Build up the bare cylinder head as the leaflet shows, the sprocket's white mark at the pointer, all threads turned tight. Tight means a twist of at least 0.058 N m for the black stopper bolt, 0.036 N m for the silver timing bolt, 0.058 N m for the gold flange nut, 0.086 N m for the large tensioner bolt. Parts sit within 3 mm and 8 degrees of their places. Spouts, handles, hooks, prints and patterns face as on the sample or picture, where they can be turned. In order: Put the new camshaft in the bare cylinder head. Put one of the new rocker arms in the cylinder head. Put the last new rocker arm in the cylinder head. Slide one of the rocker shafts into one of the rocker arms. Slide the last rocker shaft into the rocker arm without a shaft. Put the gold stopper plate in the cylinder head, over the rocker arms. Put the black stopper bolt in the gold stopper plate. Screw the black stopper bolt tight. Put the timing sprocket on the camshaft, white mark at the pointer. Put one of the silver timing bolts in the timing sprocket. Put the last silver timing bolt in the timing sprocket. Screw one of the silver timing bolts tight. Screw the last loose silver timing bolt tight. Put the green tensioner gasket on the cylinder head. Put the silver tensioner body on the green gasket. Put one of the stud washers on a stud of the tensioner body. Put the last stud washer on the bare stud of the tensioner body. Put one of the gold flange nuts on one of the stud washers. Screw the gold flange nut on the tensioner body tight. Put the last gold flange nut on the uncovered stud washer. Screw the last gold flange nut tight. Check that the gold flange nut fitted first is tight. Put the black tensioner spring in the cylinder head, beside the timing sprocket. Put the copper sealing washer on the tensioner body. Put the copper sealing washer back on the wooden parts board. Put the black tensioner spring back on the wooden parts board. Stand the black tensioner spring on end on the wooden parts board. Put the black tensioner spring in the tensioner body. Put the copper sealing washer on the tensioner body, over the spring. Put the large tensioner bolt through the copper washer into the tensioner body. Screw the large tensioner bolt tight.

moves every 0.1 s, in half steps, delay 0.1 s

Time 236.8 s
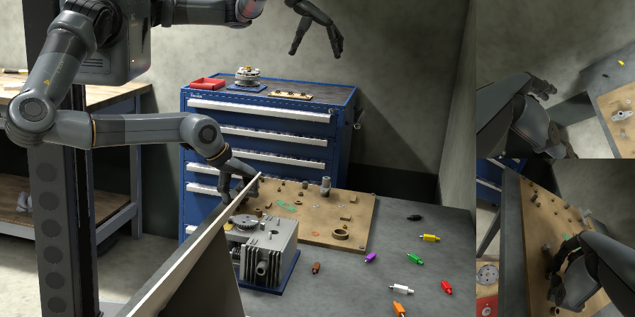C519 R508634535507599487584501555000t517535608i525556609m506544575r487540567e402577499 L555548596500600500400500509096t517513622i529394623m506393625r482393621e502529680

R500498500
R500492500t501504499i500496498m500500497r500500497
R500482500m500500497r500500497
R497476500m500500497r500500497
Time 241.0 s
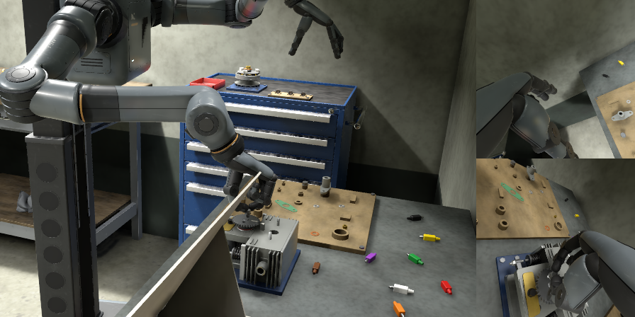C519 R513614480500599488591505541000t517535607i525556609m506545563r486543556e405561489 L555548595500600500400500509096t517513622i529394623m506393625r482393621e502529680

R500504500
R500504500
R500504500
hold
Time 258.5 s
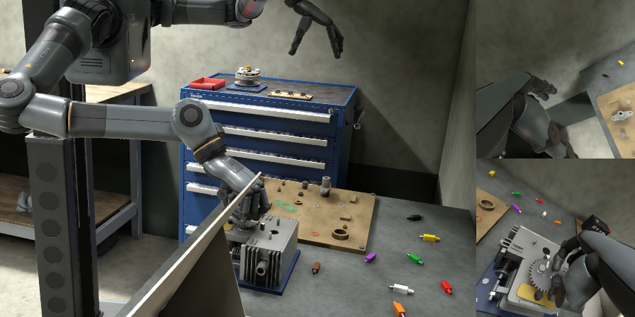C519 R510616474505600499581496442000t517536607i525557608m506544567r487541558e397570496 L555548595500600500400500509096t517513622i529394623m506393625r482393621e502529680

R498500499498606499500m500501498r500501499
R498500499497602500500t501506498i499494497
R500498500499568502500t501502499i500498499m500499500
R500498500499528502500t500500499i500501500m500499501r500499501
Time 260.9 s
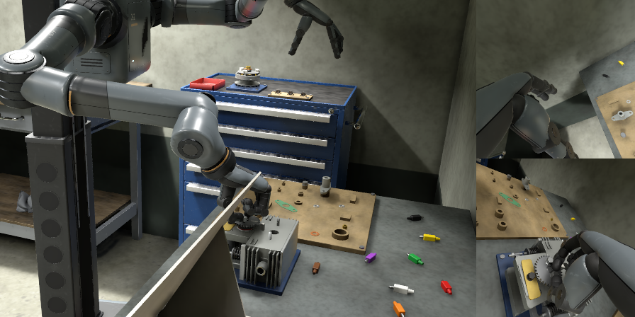C519 R511616475504600504590495542000t517535607i525557608m506543571r487540563e405553486 L555548596500600500400500509096t517513622i529394623m506393625r482393621e502529680

R498502499500562500500m500500497r500501498e457500509
R496500502500578500500i500497499r500501498e455524519
R496500502500582500500t500504499m500501498
R499500502500584500500t500505499i499495498m500501498r500501498
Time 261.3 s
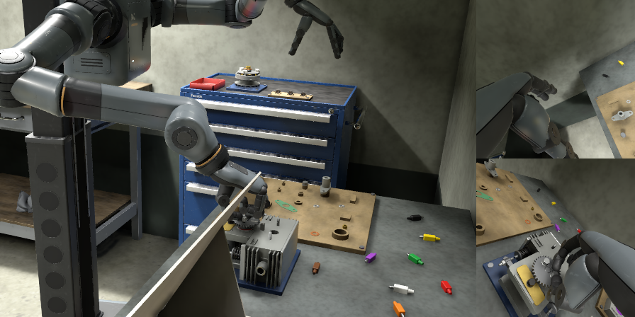C519 R510616474505600502600495506000t518535607i525557609m506543567r487541560e398554488 L555548596500600500400500509096t517513622i529394623m506393625r482393621e502529680

R500502500500592500500t501505498i500494497m500501498
R500502500498600499500t501506497m500501498r500501498
R497502500498606499500t501507497i499493496
R498502499498608499500m500500499r500501499
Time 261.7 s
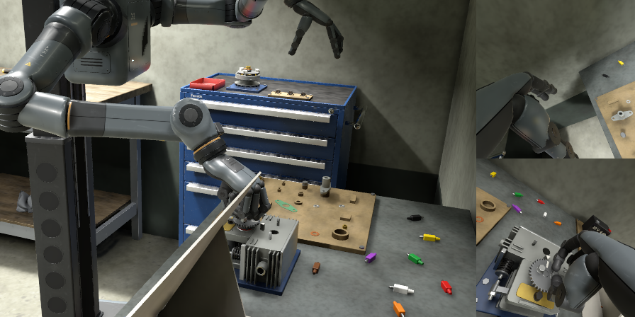C519 R510616474505600499582495443000t517536607i525557609m506545565r487542557e397570496 L555548595500600500400500509096t517513622i529394623m506393625r482393621e502529680

R498502499500606500500m500500499
R498502499499604502500t501506498i500495497
R500500500499570502500t501503499i500498499
R500500500499530502500t500500499i500501500m500500501
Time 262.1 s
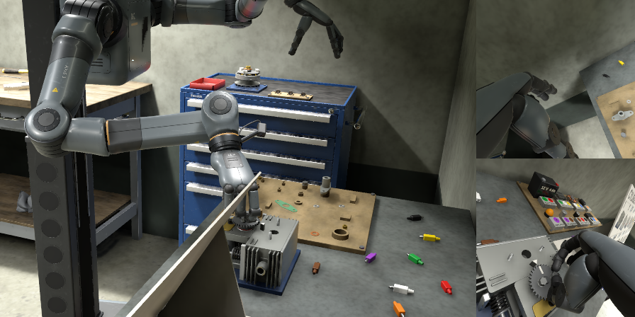C519 R509615475504600495518495402000t517535607i525556609m506545564r486543556e413584505 L555548596500600500400500509096t517513622i529394623m506393625r482393621e502529680

R498500499t500499500i500502500
R497498498500496503500t500498500i500503500
R500498497500462503500t500498500i500503500e463480479
R501500498500422500500
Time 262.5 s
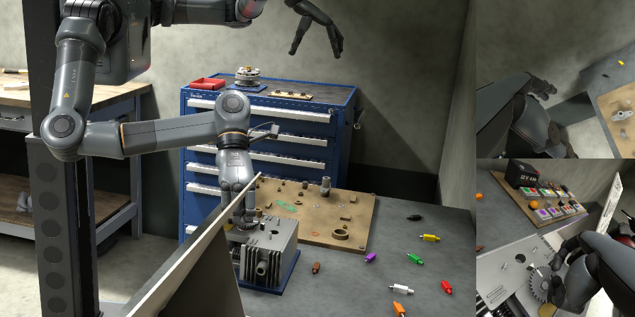C519 R509615475502600495506495400001t517534607i525558609m506545564r486543556e417586506 L555548595500600500400500509096t517513622i529394623m506393625r482393621e502529680

R501500498500400500500t501499500
R500500500500394500500t501499500e416436463
R502498501501392498500
R502500501501394498500i500501500m500499502r500499503
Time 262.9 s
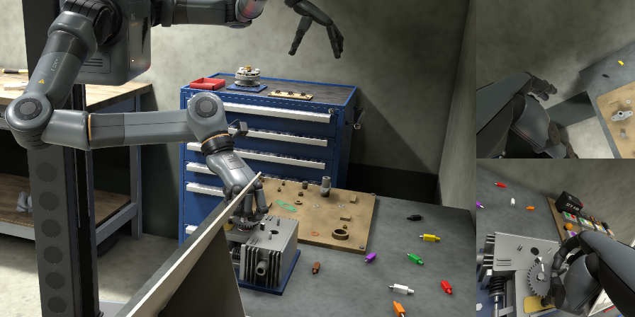C519 R510615474504600497566495425004t517532607i525560609m506545564r486543556e401576499 L555548595500600500400500509096t517513622i529394623m506393625r482393621e502529680

R504498501501400498500m500499505r500498506
R503498500501410498500m500500506r500497507
R503496500501426498500m500500506r500499506
R500498500501460498500m500500505r500500504
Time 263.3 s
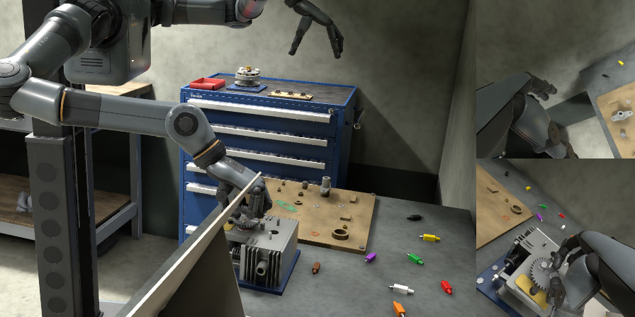C519 R510616474505600501599496488004t518532607i525561609m506544569r487541562e396556489 L555548595500600500400500509096t517513622i529394623m506393625r482393621e502529680

hold
R500498500500498500500m500500502
R500498500r500500501
hold
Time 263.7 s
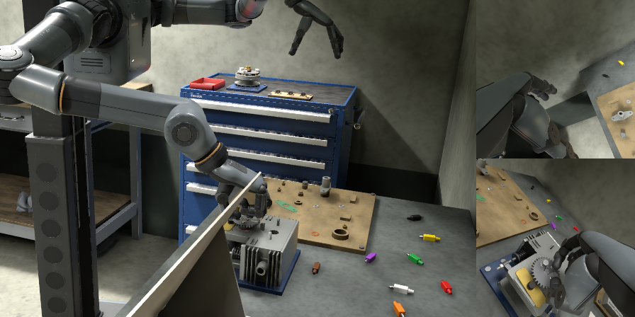C519 R511615474505600502600495507004t518532607i525561609m506544574r487541566e398552487 L555548595500600500400500509096t517513622i529394623m506393625r482393621e502529680

R500502500500490500500t500504500i500496500
R501504498500462500500t500505500i500495500
R501506498500434500500i500495500
R504502501500442500500t500498500i500499500
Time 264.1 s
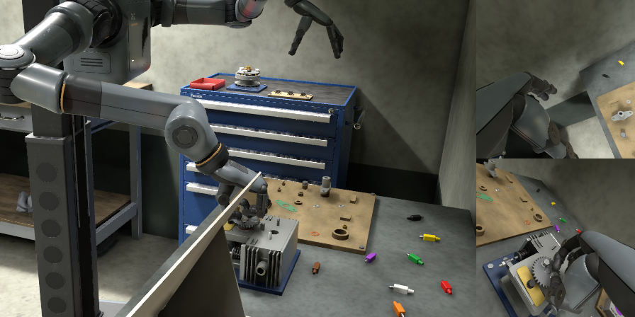C519 R510616474505600503598495518000t518534607i525558609m506544574r487541567e400551486 L555548596500600500400500509096t517513622i529394623m506393625r482393621e502529680

R504502501502472501500t500501499i500497498r500500499
R500502500502494501500t501504498i500496497m500500497r500500497
R497500500500502500500
R497500500500522500500t501503499i500498499m500500497r500500497
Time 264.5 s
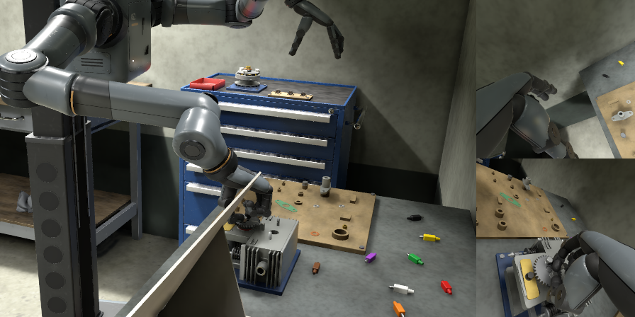C519 R511616474504600505590495543000t517534607i525556608m506544574r487541565e406553486 L555548595500600500400500509096t517513622i529394623m506393625r482393621e502529680

R498502499500552500500m500500497r500500497e466480500
R497502500500572500500t501504499i500497499m500500497r500500497e453506511
R496502502500578500500t500505498i499496498m500500497r500500497e457540523
R499502502500582500500i500495498m500500497r500500497
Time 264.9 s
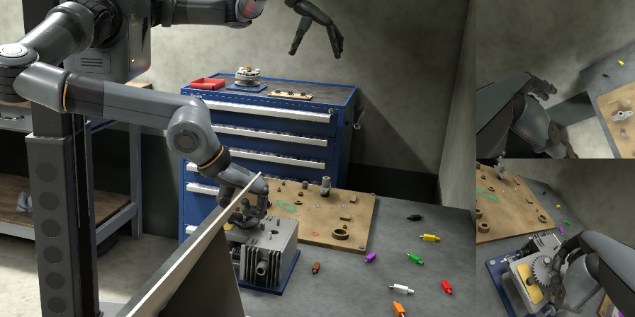C519 R511616474504600503599495513000t518535607i525556608m506544569r487541561e400552487 L555548596500600500400500509096t517513622i529394623m506393625r482393621e502529680

R499500502498584499500t501506498i499494497m500500497
R499500502498594499500t502507497i500493496m500500497r500501498
R500500500498604499500m500500497
R500500500498608499500m500501498r500501499
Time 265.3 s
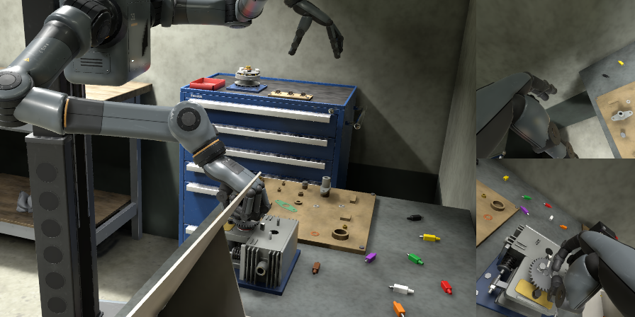C519 R510616474505600500587496451000t517535607i525556609m506544566r487541558e396567494 L555548595500600500400500509096t517513622i529394623m506393625r482393621e502529680

R500500500498608499500r500501499
R500500500500606500500
R500500500500590500500t501505498i500496498
R503498500499550502500t500501500i500499500
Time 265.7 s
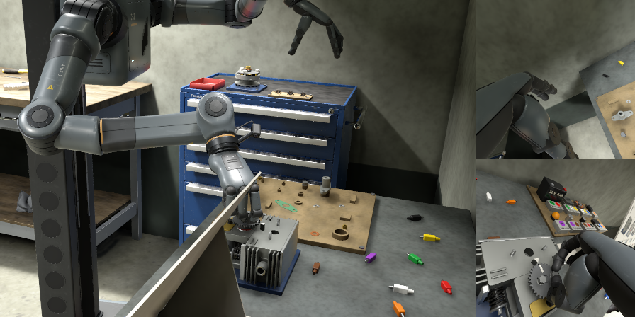C519 R509616474504600496528495404000t517534607i525556609m506545564r486542557e410583503 L555548596500600500400500509096t517513622i529394623m506393625r482393621e502529680

R501498498499516502500t500499500i500501500r500499501
R500498497i500503500
R500498497500482500500t501498499i501504500e482488487
R501498498500442500500
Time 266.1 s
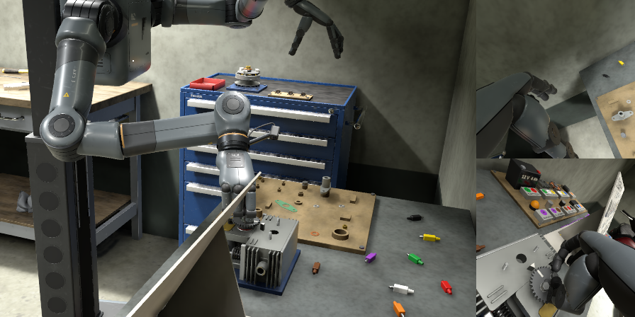C519 R509616474503600495506495400001t517533608i525557608m506545564r487542558e417586506 L555548596500600500400500509096t517513622i529394623m506393625r482393621e502529680

R501500498500410500500
R500500500500396500500e412440462
R500498500500392500500
R503498500501390498500
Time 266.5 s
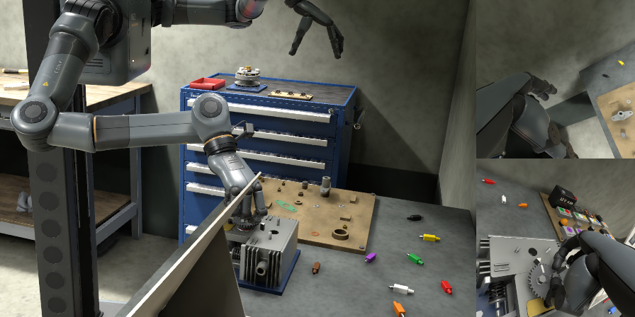C519 R510616474504600497558495419004t518531607i525559609m506545564r487541558e403577499 L555548596500600500400500509096t517513622i529394623m506393625r482393621e502529680

R504498501501396498500t500501500i500501500m500499504r500499503
R504498501501408498500t500501501m500500506r500499505
R503498500501416498500t500502501i500499500m500499510r500499508
R501498498501420498500t500505501i500496501
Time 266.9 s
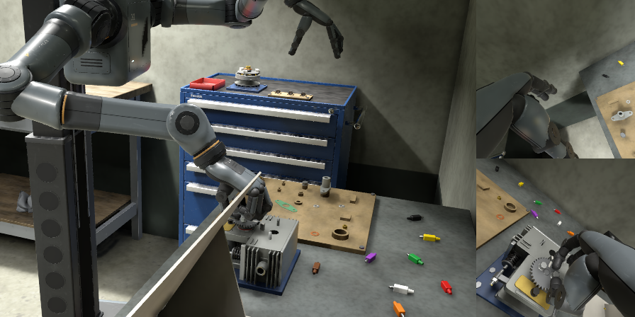C519 R510616474504600501598496481004t518532607i525560609m506545567r487541561e396559490 L555548595500600500400500509096t517513622i529394623m506393625r482393621e502529680

R501498498500420500500i500496500e542482486
R503498500501426498500t500499500i500495500
R503500502501456498500t500501498i500498498
R502500501501486498500t501504497i500496497m500500498r500500498
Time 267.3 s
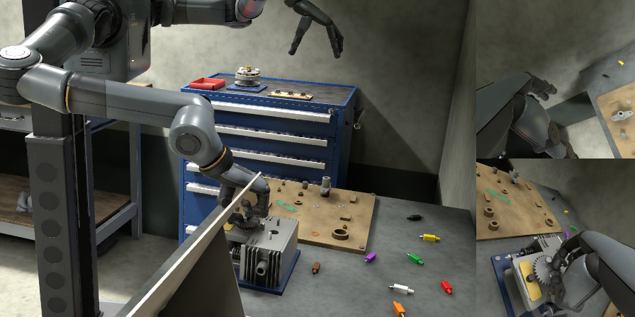C519 R511616474504600503593495537000t517534608i525557610m506544574r487540566e404553486 L555548596500600500400500509096t517513622i529394623m506393625r482393621e502529680

Rt501507497i500496497m500500497r500500497
Rt501504499i500498499m500500497r500500497
R500500500500502500500m500500497r500500497
R500500500500510500500m500500497r500500497
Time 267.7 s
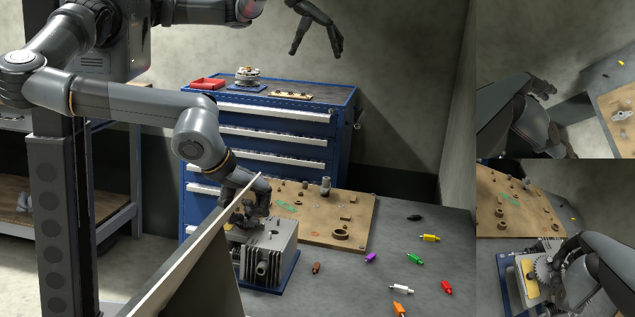C519 R511616474504600504590494543000t517535607i525557609m506544572r487540564e405553486 L555548595500600500400500509096t517513622i529394623m506393625r482393621e502529680

R498500499500538503500m500500497r500500497
R497502500500564503500t500503499m500500497e462484502
R496502502500574500500i500497498m500500497r500501498e455516515
R498500503500578497500t501504499i500496498m500500497
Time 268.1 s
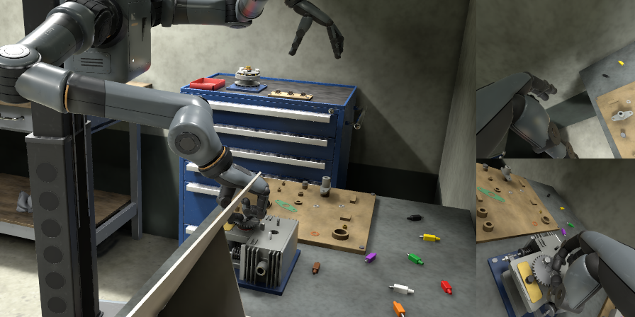C519 R511616474503600503598496518000t517535607i525557609m506544568r487540560e401551486 L555548595500600500400500509096t517513622i529394623m506393625r482393621e502529680

R500500500500582497500t501504498i499495497r500501498
R500500500500590500500t502505498i500494497m500501498r500501498
R499500502500600500500t501506497i499493496
R499500502498604499500t501507497r500501499
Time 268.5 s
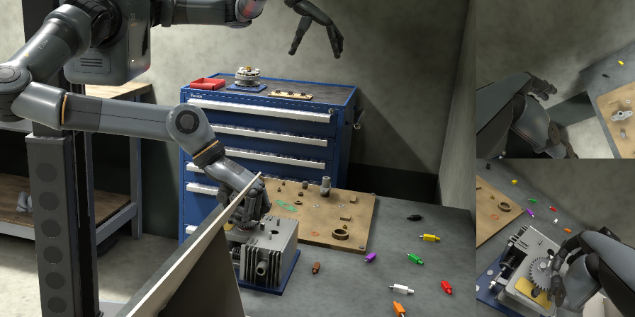C519 R510616474505600500591496459000t517535607i525557609m506544565r487542558e396564492 L555548595500600500400500509096t517513622i529394623m506393625r482393621e502529680

R500500500498606499500m500500499r500501499
R500500500499608502500
R500500500499604502500t501506497i499494497
R500498500499570502500t501503499i500498499
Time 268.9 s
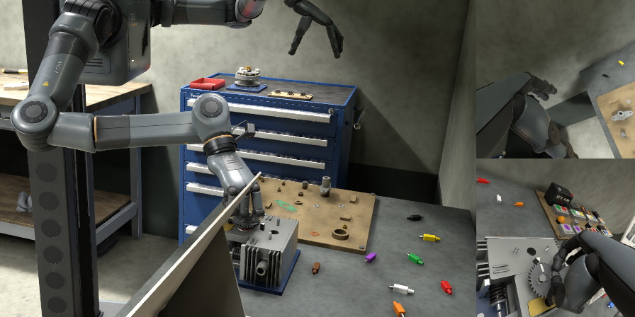C519 R509616474504600496536495407000t517535607i525556609m506545564r486543557e408581501 L555548596500600500400500509096t517513622i529394623m506393625r482393621e502529680

R501498498499530502500t501500500i500501500m500500501
Rt500499500i500502500
R498498499502496501500t500498499i500503500
R501498498502462501500i500503500
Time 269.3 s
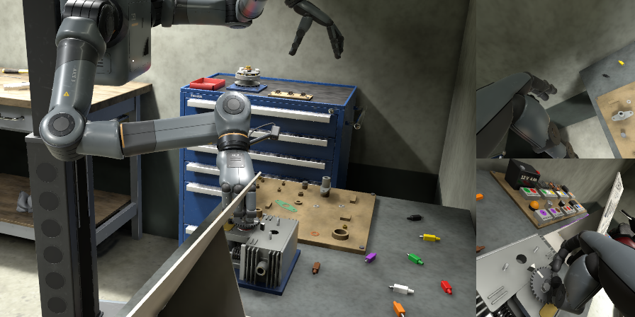C519 R510616474503600494505494400001t516533608i525557608m506545564r486543557e417585505 L555548596500600500400500509096t517513622i529394623m506393625r482393621e502529680

R501500498499422502500e425460467
R500500500499398502500t501500500
R500500500500392500500
R500498500501392498500
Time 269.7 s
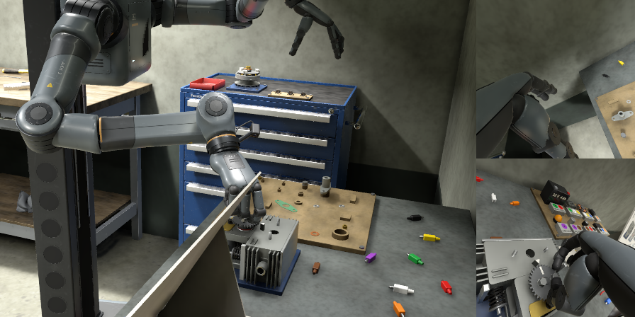C519 R510616474504600496550495413004t517532607i525559608m506545564r486543557e405578500 L555548596500600500400500509096t517513622i529394623m506393625r482393621e502529680

R502500501501392498500
R504500501500400500500m500499504r500498504
R503498500500410500500i500501500m500499507r500499505
R503496500501426498500m500499507r500499505
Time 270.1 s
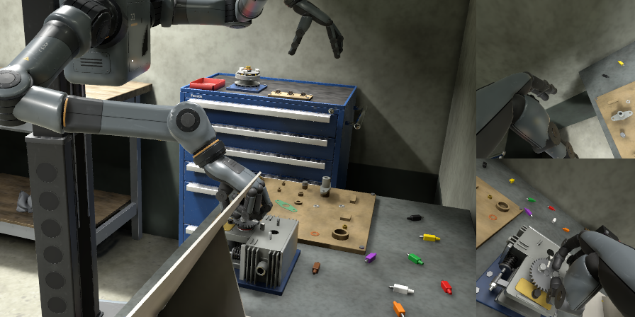C519 R510616474505600500596496473003t517532607i525560608m506544565r487542557e396561491 L555548595500600500400500509096t517513622i529394623m506393625r482393621e502529680

R501496498501458498500m500500506r500499505
Rr500499505
Rm500500502
Rm500500501
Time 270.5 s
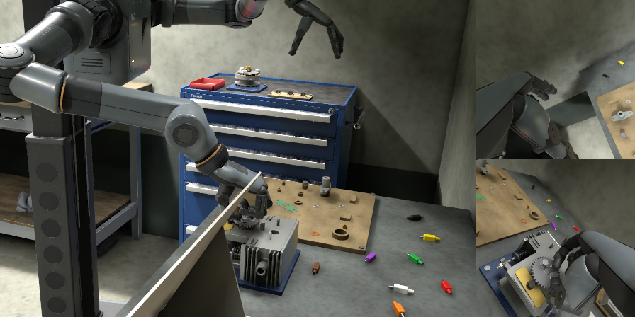C519 R511616474505600502600495507003t517532607i525560608m506544574r487540565e399551487 L555548595500600500400500509096t517513622i529394623m506393625r482393621e502529680

R500500500500492500500r500500501
R500502500500470500500
R500502500500450500500t500504500i500497500
R502500501500440500500i500496500
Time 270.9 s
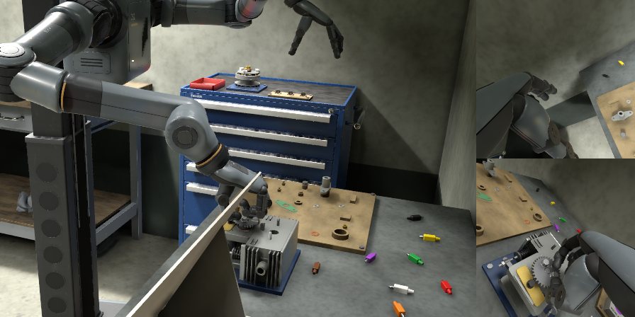C519 R511616474504600503598495517003t517532607i525560608m506544574r487540567e400551486 L555548596500600500400500509096t517513622i529394623m506393625r482393621e502529680

R502500501500446500500t500504500i500496500
R502500501500468500500t500498500i500496500
R499502502500490500500t500500499i500499499
Rt501504498i500497498m500500498r500500498
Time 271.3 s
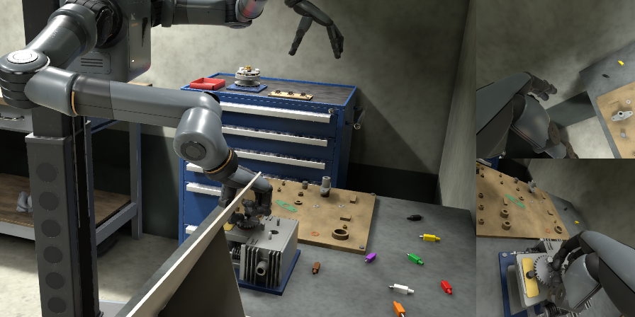C519 R511616475504600504587495550000t517535607i525557609m506544574r487540567e407553486 L555548595500600500400500509096t517513622i529394623m506393625r482393621e502529680

R497502500500512500500t501506498i500496497m500500497r500500497
R498502499500542500500m500500497r500500497
R497502498500570500500t501507498i499494497m500500497r500500497
R497502500500580500500m500500497r500500497e450502511
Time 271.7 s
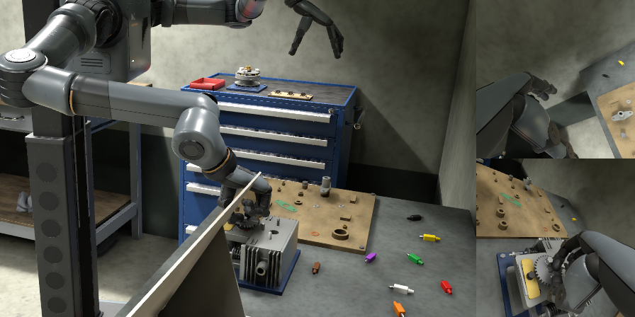C519 R511616474504600504592495538000t517535607i525557608m506544572r487540564e404552486 L555548595500600500400500509096t517513622i529394623m506393625r482393621e502529680

R498502503500578500500i499493497m500500497r500500497e459540523
R499502502501578498500m500500497r500500497
R498502499501588498500m500500497
R497502500500600500500m500500497r500501497
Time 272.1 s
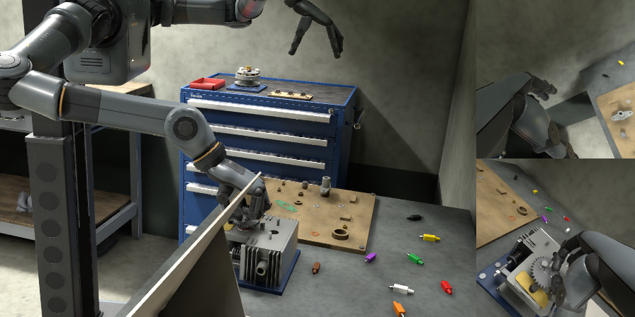C519 R510616474505600501598496481000t517536607i525557609m506544568r487541560e396557489 L555548595500600500400500509096t517513622i529394623m506393625r482393621e502529680

R497502500498608499500
R498502499498608499500i499493496m500501498
R498502499498608499500m500501498r500501499
R498500499499604502500t501505498i500494497
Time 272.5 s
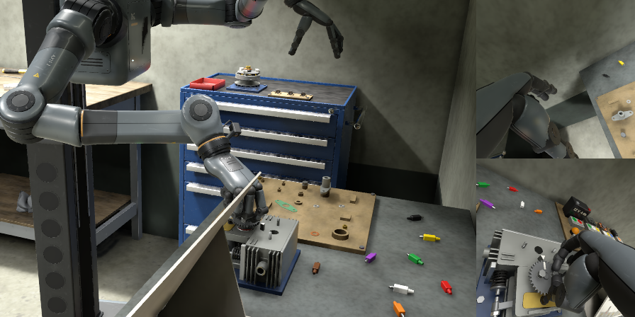C519 R510616474505600498559495419000t517536607i525557609m506544565r487541557e402576499 L555548596500600500400500509096t517513622i529394623m506393625r482393621e502529680

R500500500499568502500t500502499i500498499m500499500
R501498498t500500499i500501500m500499501r500499501
Rt500499500i500502500
R498498499500494500500t500498500i500503500m500500501e494492491
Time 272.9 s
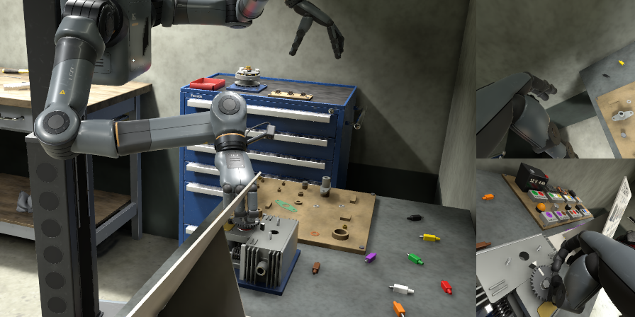C519 R510616475503600495514495401000t517535607i525556609m506544564r487542557e415584504 L555548596500600500400500509096t517513622i529394623m506393625r482393621e502529680

R501498498500460500500t500498500i500503500e459476478
R501500498500420500500
R501498498500398500500
R500498500501394498500e425430464
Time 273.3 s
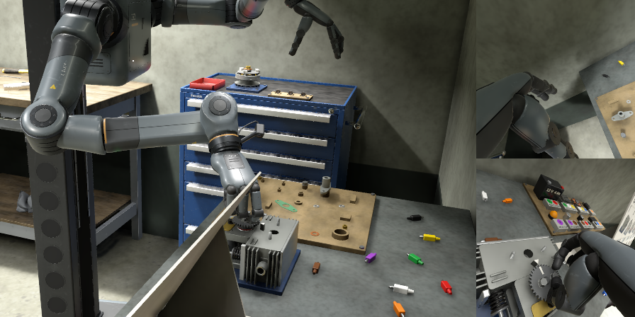C519 R510616474504600496542495409002t517533607i525560609m506544565r487541558e407579500 L555548596500600500400500509096t517513622i529394623m506393625r482393621e502529680

R502498501500394497500
R503498502500396497500m500500504r500499503
R504498501501404498500m500500506r500499505
R504498498501416498500m500500506r500499506
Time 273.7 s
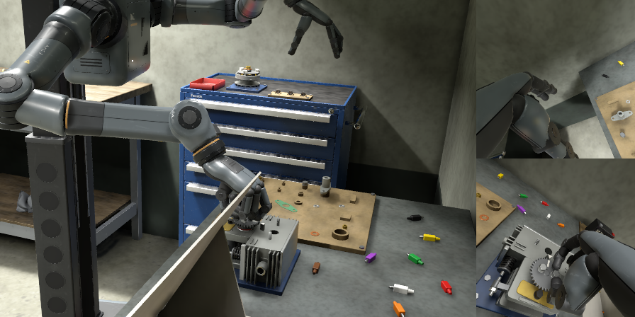C519 R510616474505600500593495464003t517533607i525560609m506544566r487541558e395563492 L555548595500600500400500509096t517513622i529394623m506393625r482393621e502529680

R502496497500422500500t501504500i500497500m500500506r500500506e531442473
R501498498500422500500t501505500i500495500
R503498500501422498500i500500501
R503500502501438498500t500499500i500499499
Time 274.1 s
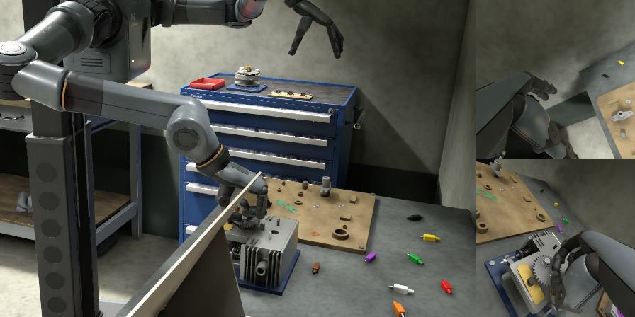C519 R511616474504600503597496524000t517535607i525558609m506544574r487540566e401550486 L555548596500600500400500509096t517513622i529394623m506393625r482393621e502529680

R502500504501468498500t501501499i500496498m500500499r500500499
Rt501504498i500494497m500500497r500500497
hold
R499500502502502501500t500503499i500497499m500500497r500500497
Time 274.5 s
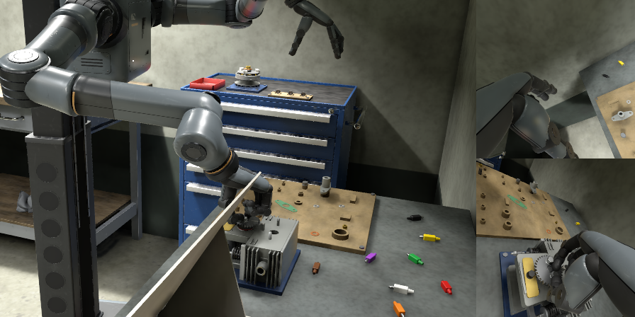C519 R511616475504600504586494550000t517535607i525557609m506544573r487540565e407553486 L555548595500600500400500509096t517513622i529394623m506393625r482393621e502529680

R500500500502504501500m500500497r500500497
R498502499499520502500m500500497r500500497
R497502498499552502500m500500497r500500497
R496502499500572500500t501504499i500497498m500500497r500501498e452476503
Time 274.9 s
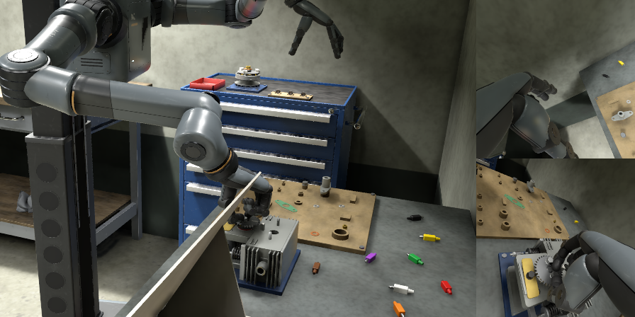C519 R511616475503600505589495544000t517535607i525557609m506544569r487540561e406552486 L555548595500600500400500509096t517513622i529394623m506393625r482393621e502529680

R496502502500578500500t501504498i500496497m500500497r500501498e451512514
R499502502501578498500t501505498i499495497m500500497r500501498
R499502502500582497500t501506498i499493497m500501498r500501498e471572534
R499500502498592499500t501506497i499493496m500501498
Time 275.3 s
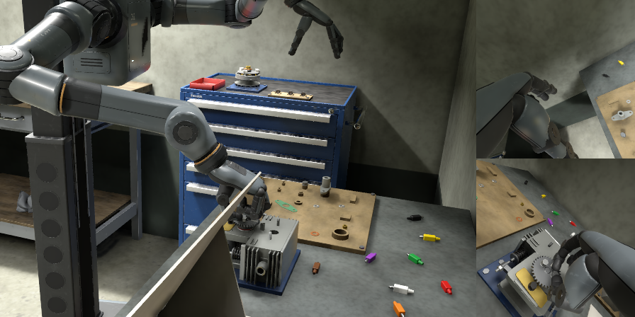C519 R510616474504600502600496491000t517536607i525557609m506544565r487541558e397553488 L555548596500600500400500509096t517513622i529394623m506393625r482393621e502529680

R499500502498602499500r500501499
R499500502498608499500
R497500500498608499500
R498500499500608500500t502507497e585562533
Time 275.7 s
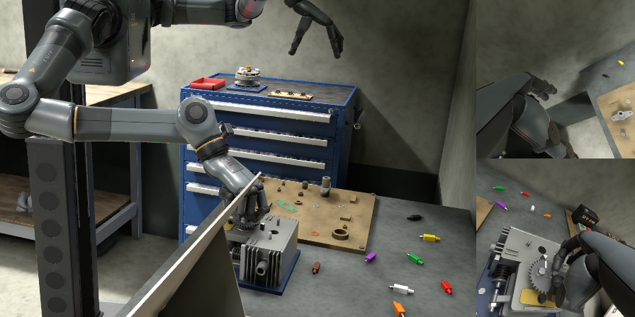C519 R510616474505600498569495428000t517536607i525557609m506545564r486543557e399573497 L555548596500600500400500509096t517513622i529394623m506393625r482393621e502529680

R500500500499594502500t501504498i500495497
R500498500497556500500t500501500i500499500
Rt499500500i500501500
R500496497500502500500t500499500i500502500
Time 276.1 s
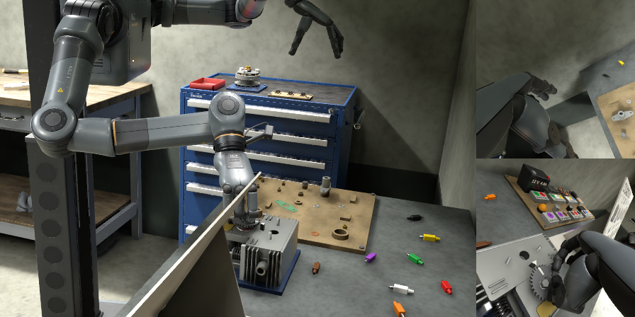C519 R510616475503600495514495401000t517535607i525556609m506545563r486543557e414583503 L555548596500600500400500509096t517513622i529394623m506393625r482393621e502529680

R500496497500484500500t500498500i500503500
R501498498500446500500
R501500498500410500500
R500500500500396500500i500501500e418434464
